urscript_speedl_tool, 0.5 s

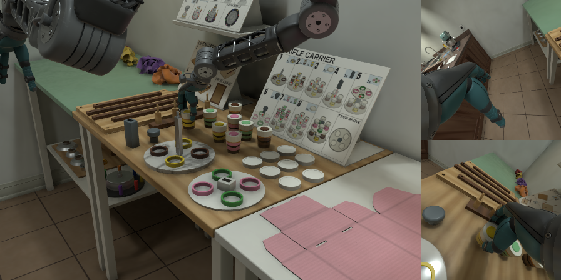R -78 486 1326, 0 100 1, -49 -1 87, 40, tips 15 18 124, 24 73 125, 6 73 125, -10 40 61. L -462 269 960, 0 100 0, 87 0 -50, 96, tips 15 12 123, 21 -106 124, 4 -106 125, -13 -107 122. Base. Camera 551, 0 40 92, 100 1 0

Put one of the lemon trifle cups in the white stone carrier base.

speedl(in_tool([0.115, -0.163, -0.050, 0.01, 0.01, -0.67]), a=5) # right
rq_move(189) # right
set_thumb([0.000, 0.000, 0.000]) # right
set_index([0.000, 0.000, 0.000]) # right
set_middle([0.000, 0.000, 0.000]) # right
set_ring([0.000, 0.002, -0.007]) # right
speedl(in_tool([0.000, 0.000, 0.000, 0.00, 0.00, 0.00]), a=5) # left
rq_move(0) # left
set_thumb([0.000, 0.000, 0.000]) # left
set_index([0.000, 0.000, 0.000]) # left
set_middle([0.000, 0.000, 0.000]) # left
set_ring([0.000, 0.000, 0.000]) # left
set_base([0.000, 0.000, 0.000])
